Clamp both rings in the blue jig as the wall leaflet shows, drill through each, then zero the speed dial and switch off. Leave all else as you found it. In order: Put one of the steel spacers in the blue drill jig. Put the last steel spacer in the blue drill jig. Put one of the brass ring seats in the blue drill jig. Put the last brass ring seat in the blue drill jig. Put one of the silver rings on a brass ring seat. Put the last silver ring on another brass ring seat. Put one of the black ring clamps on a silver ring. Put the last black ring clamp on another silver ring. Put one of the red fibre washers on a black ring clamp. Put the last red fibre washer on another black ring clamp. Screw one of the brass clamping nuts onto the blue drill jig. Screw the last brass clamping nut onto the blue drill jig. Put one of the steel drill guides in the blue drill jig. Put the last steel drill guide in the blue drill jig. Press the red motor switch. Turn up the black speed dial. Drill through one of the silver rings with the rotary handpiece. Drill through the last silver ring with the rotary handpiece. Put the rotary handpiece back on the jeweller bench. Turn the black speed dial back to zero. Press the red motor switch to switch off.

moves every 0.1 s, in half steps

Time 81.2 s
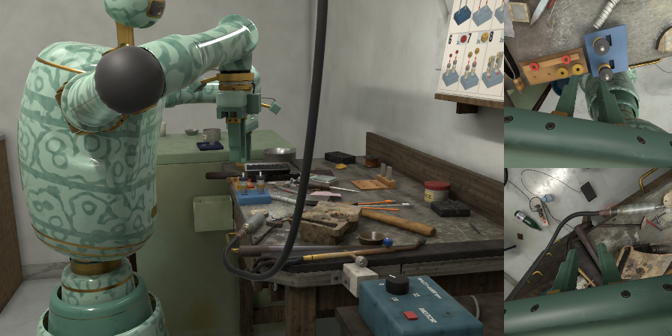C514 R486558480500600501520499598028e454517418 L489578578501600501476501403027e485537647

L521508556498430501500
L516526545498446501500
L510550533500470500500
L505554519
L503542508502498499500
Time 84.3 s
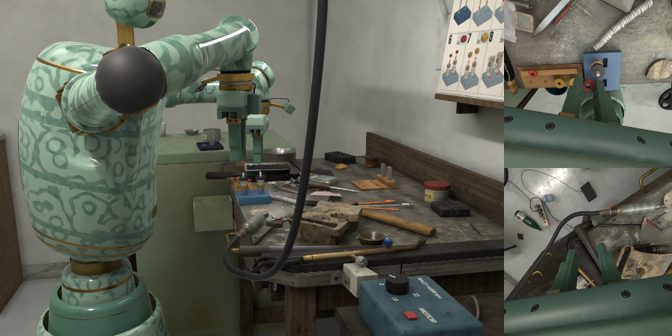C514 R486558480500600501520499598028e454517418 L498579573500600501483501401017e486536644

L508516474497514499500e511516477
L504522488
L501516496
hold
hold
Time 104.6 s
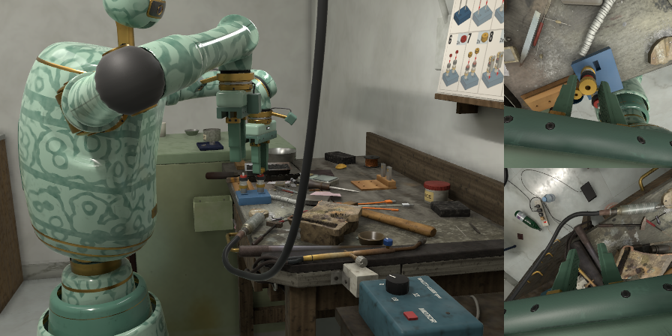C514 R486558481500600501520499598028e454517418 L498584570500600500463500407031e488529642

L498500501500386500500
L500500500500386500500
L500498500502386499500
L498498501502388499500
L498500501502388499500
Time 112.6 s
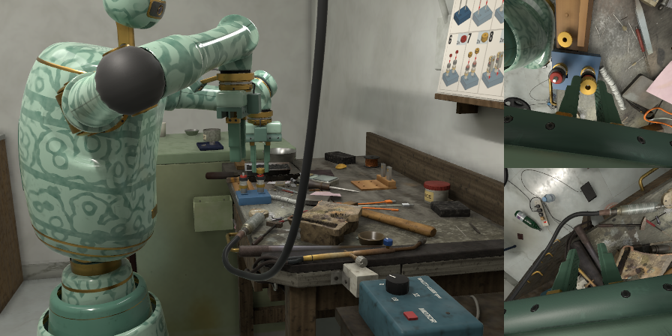C514 R486558481500600501520499598028e454517418 L499584570500600500600500493022e487545640

L498498501500610500504
L498498501500612500500
L498498501500614500500
L498498501500614500500
L500498500500614500500
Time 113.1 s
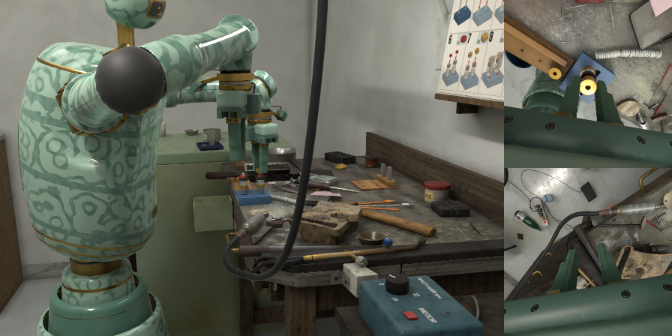C514 R486558481500600501520499598028e454517418 L498584570500600500541500409022e488535642

L500498500500614500500
L500498500500612500500
L500498500500612500500
L500498500498614501500
L500498500498614501500
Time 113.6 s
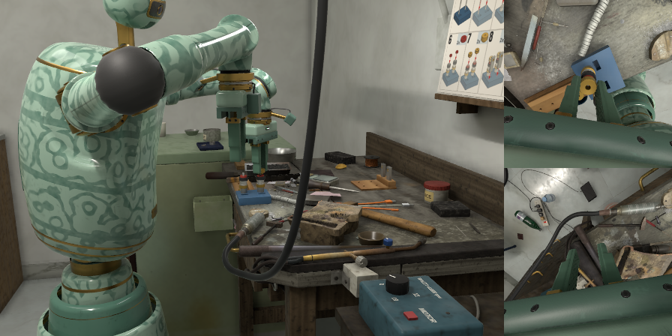C514 R486558481500600501520499598028e454517418 L498584570500600500438500422022e488527642

L500498500500614500500
L500498500500612500500
L500498500500612500500
L500498500500614500500
L500498500501614502500
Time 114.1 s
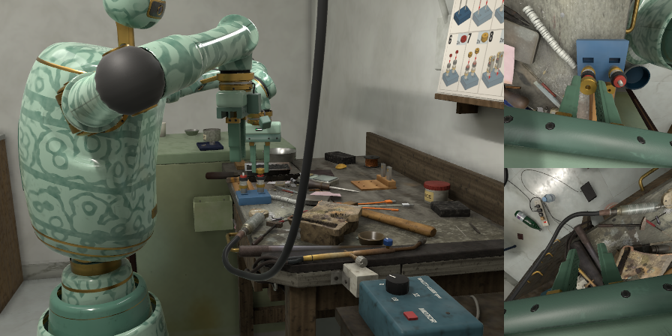C514 R486558481500600501520499598028e454517418 L499584570501600500402501518022e487520641

L498498501499614503500
L498498501498614501500
L498498501500612500500
L498498501500614500500
L498498501500614500500
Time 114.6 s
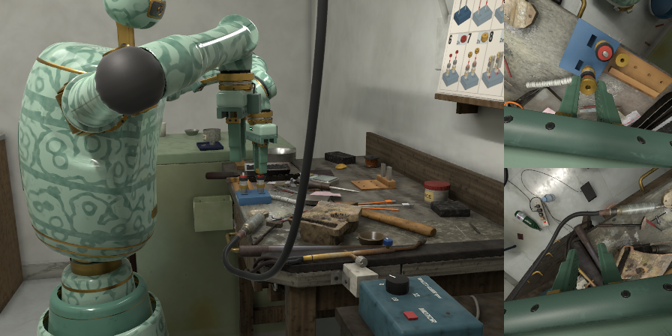C514 R486558480500600501520499598028e454517418 L499585570500600500470500595022e487515640

L498498501500612500500
L498498501500610500500
L498498501500592500500
L498498501500564500500
L498498501500512500500
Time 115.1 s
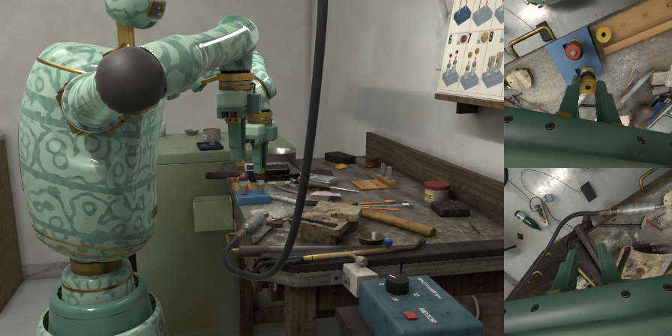C514 R486558480500600501520499598028e454517418 L499585570500600500547500588022e486511639

L498498501500458500510
L498498501500418500500
L500498500500396500500
L500500500500388500500
L498500501500386500500
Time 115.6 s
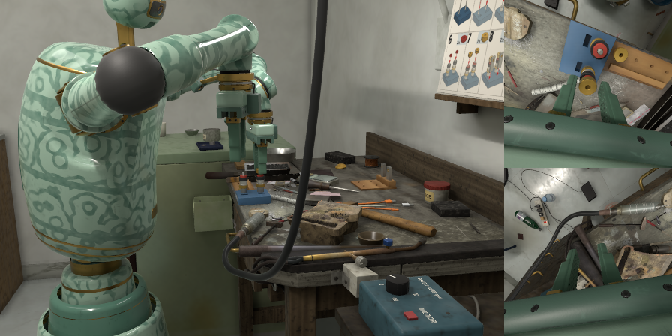C514 R486558481500600501520499598028e454517418 L499584570500600500464500593032e487514640

L500498500500386500500
L500500500500386500500
L500500500502386499500
L498498501502388499500
L498500501500388500500
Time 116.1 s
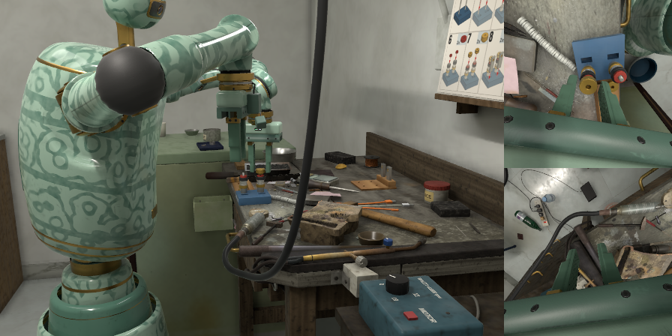C514 R486558480500600501520499598028e454517418 L499584570500600500401500511032e487519641

L498500501499386498500e501532504
L498500501501386497500
L497500499502388499500
L499500498500388500500
L500500500500386500500
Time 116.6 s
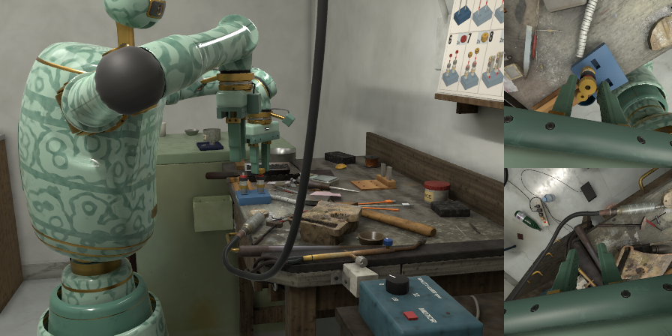C514 R486558480500600501520499598028e454517418 L499585570500600500444500417032e488527642

L498498501502386499500
L498498501502388499500
L500500500502386499500
L500500500502386499500
L499500498501386497500
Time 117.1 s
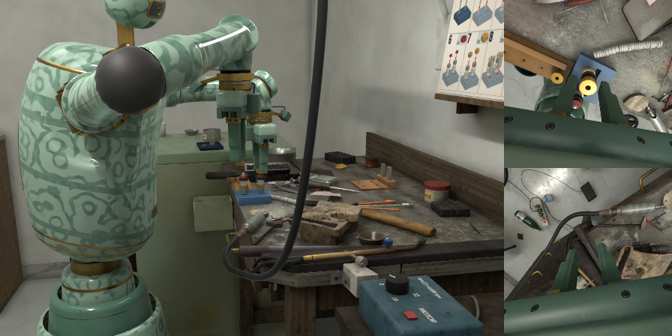C514 R486558481500600501520499598028e454517418 L499584570500600500547500412032e488534642

L497500499501386497500
L498500501500386500500
L498500501500388500500
L500500500502386499500
L500498500502390499500
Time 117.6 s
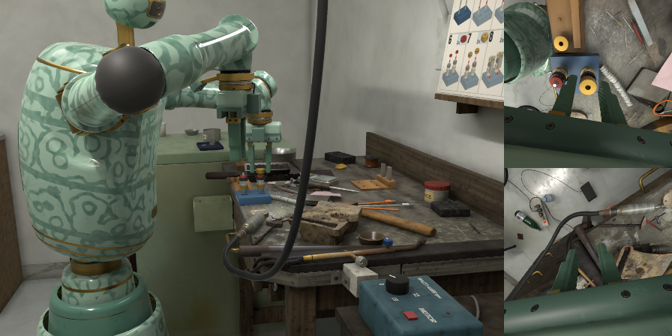C514 R486558481500600501520499598028e454517418 L499584570500600500600500500032e488543641

L498498501500408500500
L498500501500432500500
L498500501500464500500
hold
L499500498500498500500
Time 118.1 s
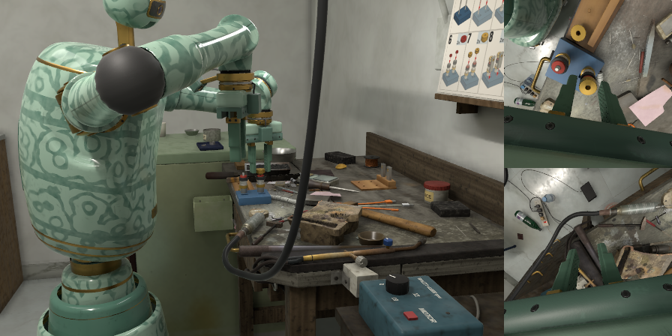C514 R486558481500600501520499598028e454517418 L498584570500600500591500542032e487547640

L500500500
hold
L498498501500506500483
L498498501500528500500
L498498501500554500500
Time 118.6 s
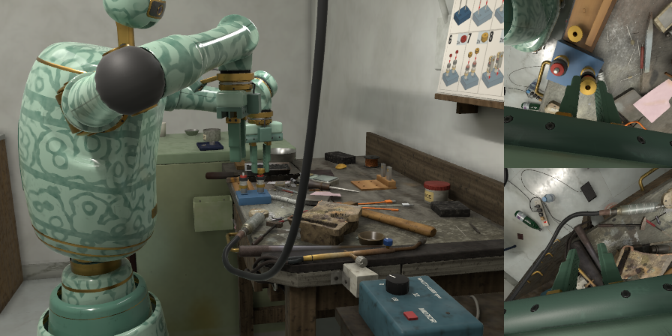C514 R486558481500600501520499598028e454517418 L499584570500600500596500528022e487546640

L498498501500582500500
L498498501500604500500
L498498501500612500500
L498498501500612500500
L498498501500614500500e501476504
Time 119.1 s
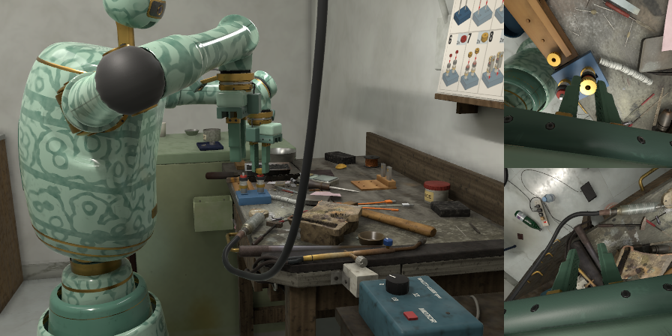C514 R486558481500600501520499598028e454517418 L499585570500600500576500435022e488538641

L498498501498614501500
L498498501498614501504
L498498501500612500500
L498498501500614500500
L498498501500614500500
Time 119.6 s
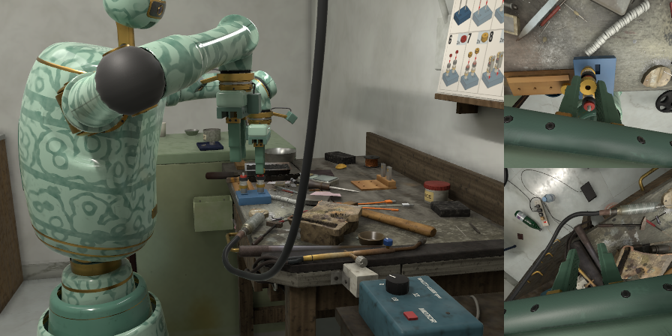C514 R486558481500600501520499598028e454517418 L499585570500600500477500403022e488531642

L498498501500612500500
L498498501500614500500
L498498501500614500500
L498498501499614503500
L498498501499612503500
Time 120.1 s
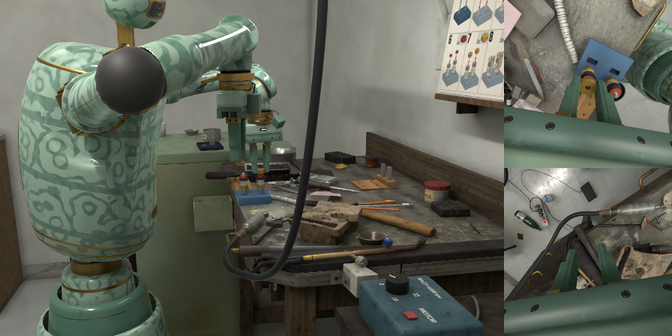C514 R486558481500600501520499598028e454517418 L499585570500600500403500475022e488523642

L498498501500612500500
L498498501500614500500
L498498501498614501500
L498498501498614501500
L498498501500612500500
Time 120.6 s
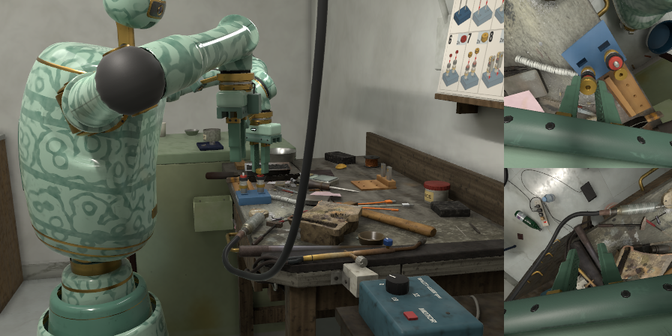C514 R486558481500600501520499598028e454517418 L498585570500600500433500574022e487517641

L500498500500612500500
L500498500500614500500
L500498500500614500500
L500498500500610500500
L500498500500594500500
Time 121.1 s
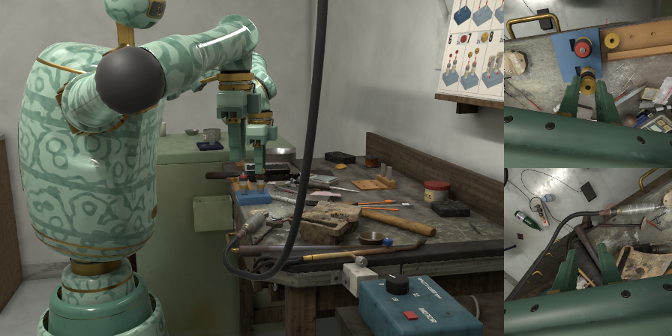C514 R486558481500600501520499598028e454517418 L498585570500600500531500595022e487512639

L500498500500564500500
L500498500500510500500
L500498500500458500510
L500498500500420500500
L498498501500396500500
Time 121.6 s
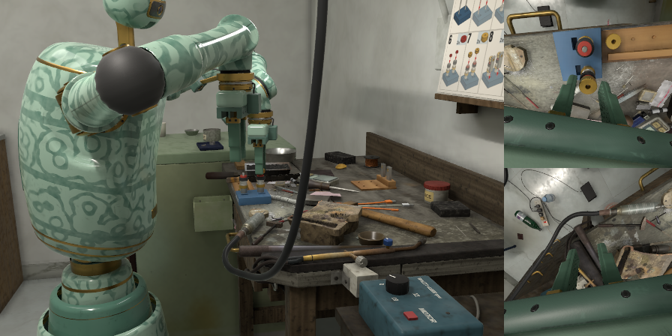C514 R486558481500600501520499598028e454517418 L499585570500600500506500600032e487512639

L498500501500388500500
L498500501500386500500
L500500500502386499500
L498500501502388499500
L498500501500386500500
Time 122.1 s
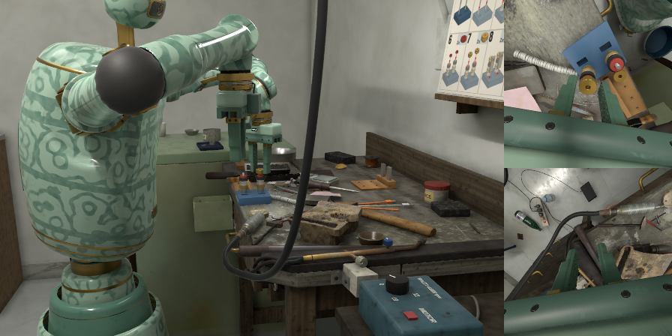C514 R486558480500600501520499598028e454517418 L498585570500600500415500552032e487517641

L498498501499386498500
L498500501502388499500
L500500500502388499500
L499500498500388500500
L500500500499386498500
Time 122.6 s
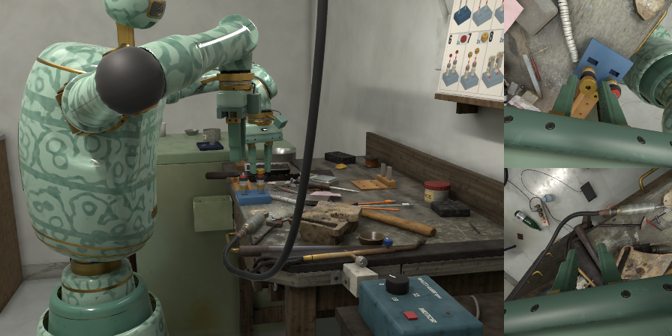C514 R486558481500600501520499598028e454517418 L499585570500600500414500449032e488523642

L498498501501384497500
L498498501502386499500
L497500499500388500500
L500500500500386500500
L500500500502386499500
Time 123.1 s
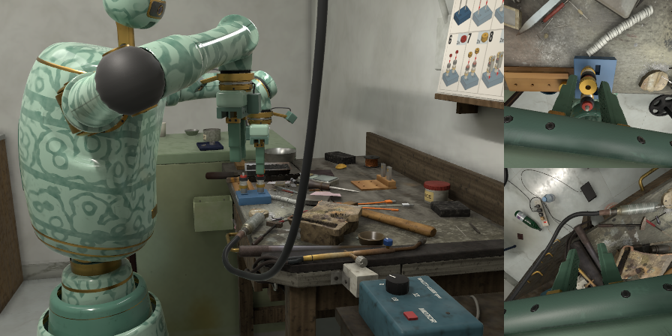C514 R486558481500600501520499598028e454517418 L499585570500600500506500400032e488530642

L498500501502388499500
L497500499502386499500
L498500501502388499500
L500500500500386500500e498538494
L498498501500386500500
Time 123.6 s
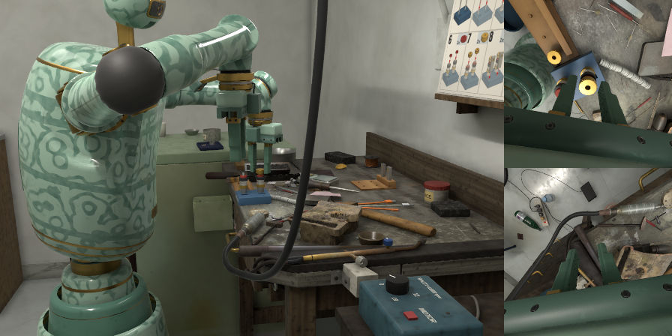C514 R486558481500600501520499598028e454517418 L499585570500600500591500459032e488539642

L498498501502386499500
L499500498502392499500
L499500498502410499500
L498500501502432499500
L498500501500462500500
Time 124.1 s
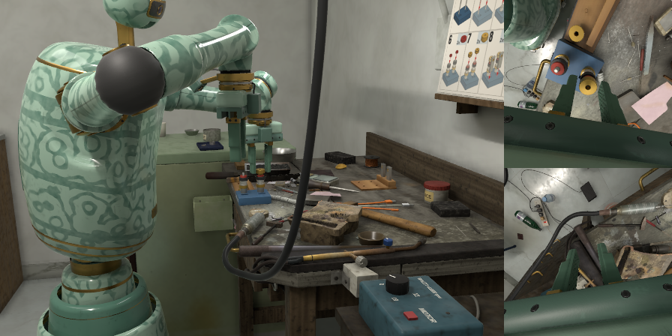C514 R486558481500600501520499598028e454517418 L499585570500600500592500540032e487546640

hold
hold
L498498501500502500483
hold
hold
hold
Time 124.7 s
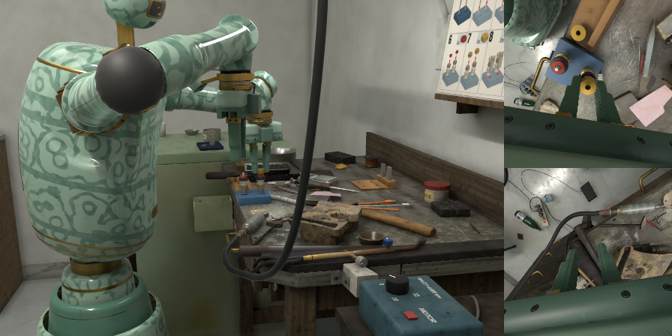C514 R486558481500600501520499598028e454517418 L499585570499600500591500542022e487547640

L498500501500504500500
L498500501500524500504
L498500501500548500500
L498500501500578500500
L498502501500602500500
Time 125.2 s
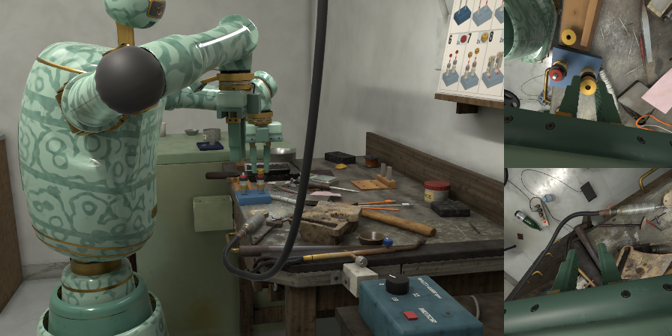C514 R486558481500600501520499598028e454517418 L499585570500600500600500507022e487544641

L498502501498612501500
L498504501498612501500
L498504501500614500500
L498504501500614500500
L498504501500614500500
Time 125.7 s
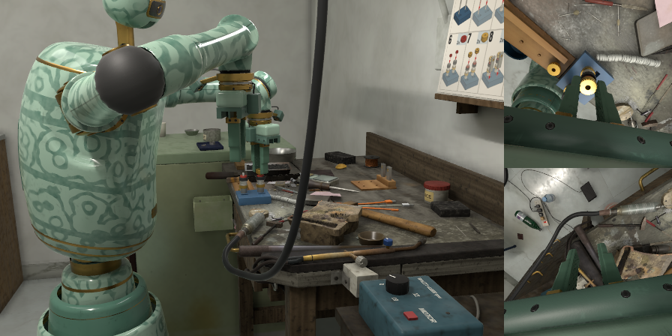C514 R486558481500600501520499598028e454517418 L499585570500600500553500415022e488535642

L498504501500614500500
L498504501500616500500
L498504501500610500500
L498504501501588502500
L498504501501566502500
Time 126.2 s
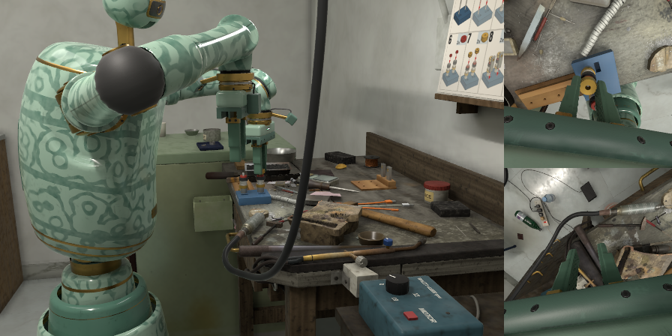C514 R486558481500600501520499598028e454517418 L499585570500600500456500410022e488527642

L498502501500556500500
L498502501500556500500
L498502501500554500500
L498502501500554500500
L498502501498554501500
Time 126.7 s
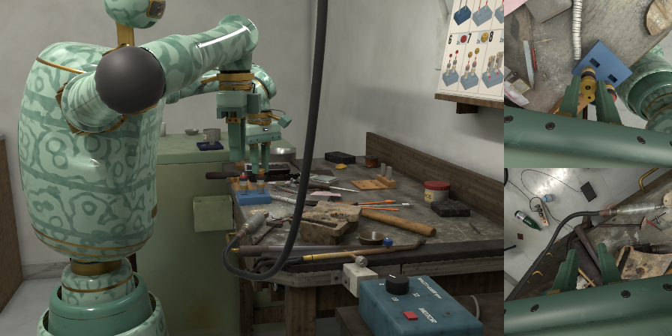C514 R486558480500600501520499598028e454517418 L498585570501600500417501445022e488524642

L498502501499554503500
L498502501501556502500
L498502501500554500500
L498502501500554500500
L498502501500552500500
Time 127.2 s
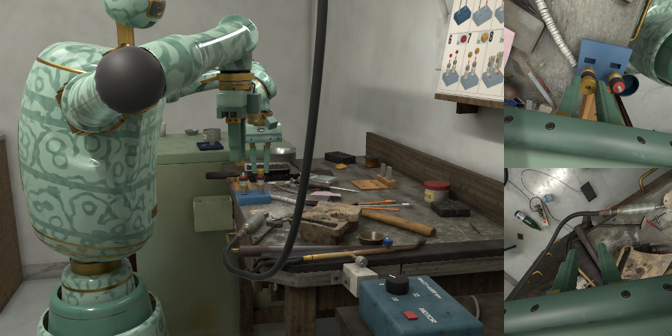C514 R486558480500600501520499598028e454517418 L498585570500600500400500493022e487521641

L498502501500540500500
L498502501500526500500
L498502501501520502500
L500500500500492500500
hold
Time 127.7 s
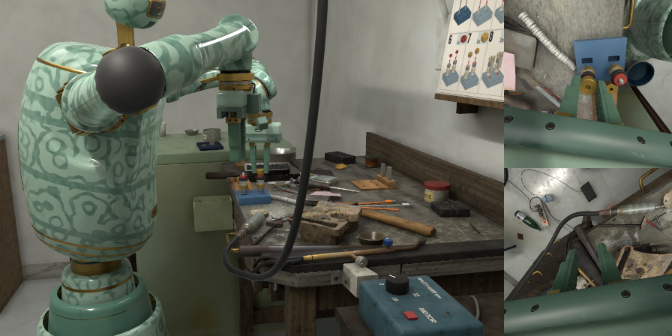C514 R486558480500600501520499598028e454517418 L498585570500600500401500513022e487519641

hold
hold
hold
R500502517500498500500 L498498501500498500510
R500508540500496500500 L498496501
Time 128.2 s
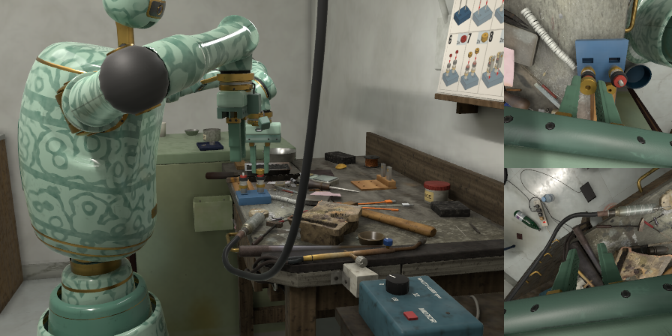C514 R486558483500600501519499598028e455517419 L498585570500600500400500510032e487520641

R499514568500494500500 L500482500
R501518589500492500500 L498466505
R501522608500490500500 L482456532
R501524621502488499500 L466454564
R501524625502488499500 L453456592
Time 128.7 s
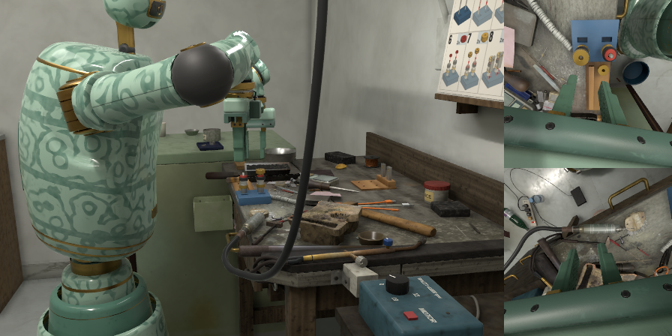C514 R486564510499600500510500599028e476516437 L494575580501600499400501509032e482515649

R501524625502488499500 L443458606
R500524623501488497500 L440458611
R500526623501488497500 L439460612
R500526623502486499500 L439462612
R502524623502486499500 L442462609
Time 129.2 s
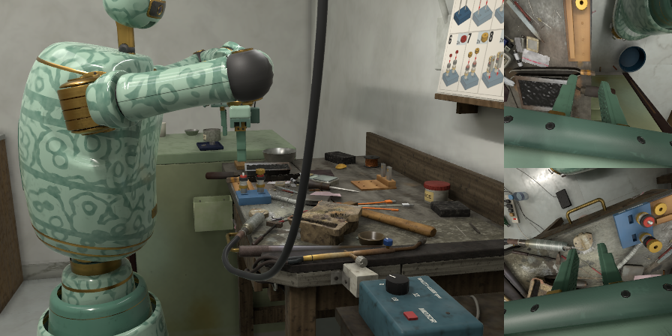C514 R486571544499600500498500600028e493518470 L477564610501600499400502509032e452515675

R502524623501488497500e518516619 L447464600
R502526623501488497500e508520621 L452466590
R503528620502486499500 L464476566
R502530612502486499500 L476486541503500503500
R502550582 L488494519
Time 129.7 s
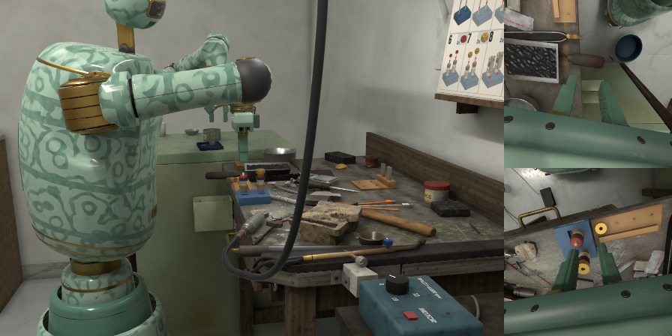C514 R486579576499600499486501599028e493522503 L467558628501600500400501509032e428525684

R503566548503496497500 L496498506
R502560523
R502542506
R500520500
hold
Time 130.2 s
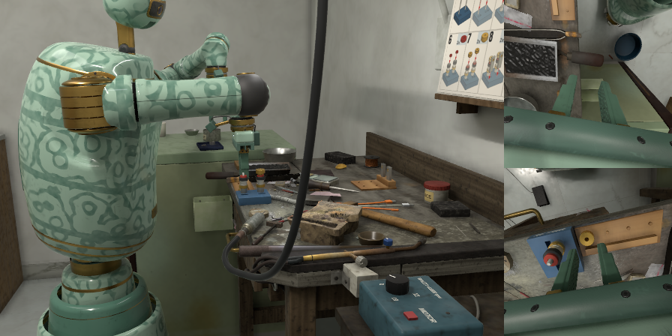C514 R486590580499600500486500599028e492530509 L467558628500600500400500509032e427526684

R499500498
hold
hold
hold
R500498500500512500500
R500498500500528500500
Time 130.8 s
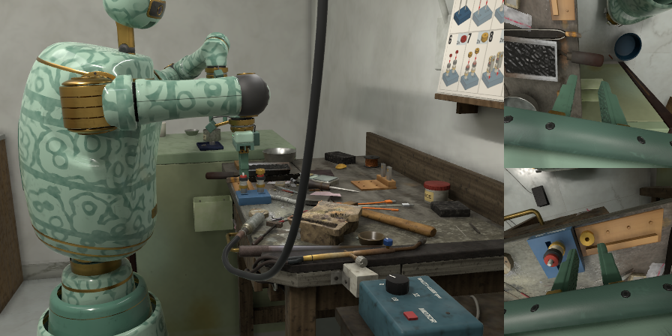C514 R486590580500600500489500599028e492530509 L467558628500600500400500509032e427526684

R498500501500544500500e500518500
R496500499502560499500
R496500499502570499500
R496498499502574499500
R496498499502574499500
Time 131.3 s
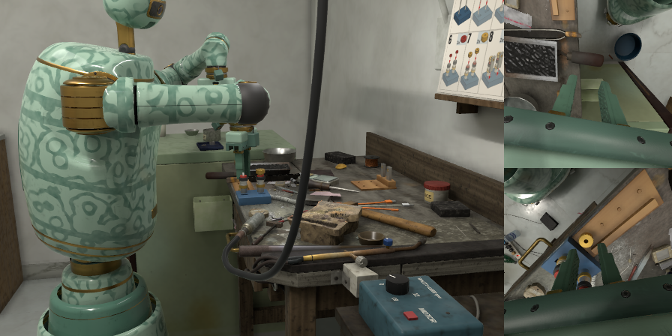C514 R486590580500600501545500589028e492534509 L467558628500600500400500509032e427526684

R496500499502574499500e498522501
R496500501502574499500
R496500501499574498500
R496498499499570498500
R496498499502564499500e498522501
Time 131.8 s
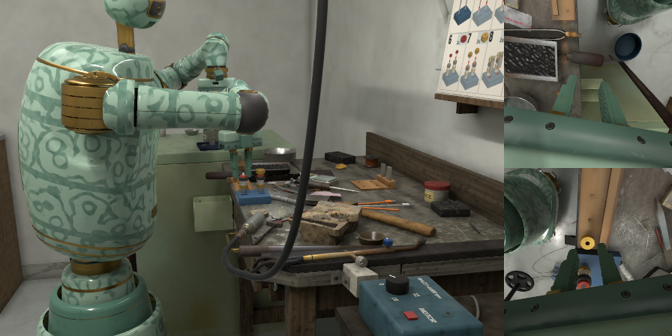C514 R485590580500600500592500540028e491539509 L467558628500600500400500509032e427526684

R496500499502548499500
R498500501500530500500
R498500501500514500500
hold
hold
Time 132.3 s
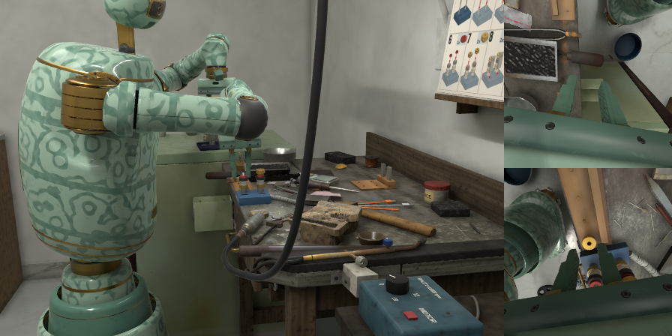C514 R485591580500600500599500514028e491542509 L467558628500600500400500509032e427526684

R501516497501498502504
R501534497
R502536499501500502500
R502526499
R499518498503500501500
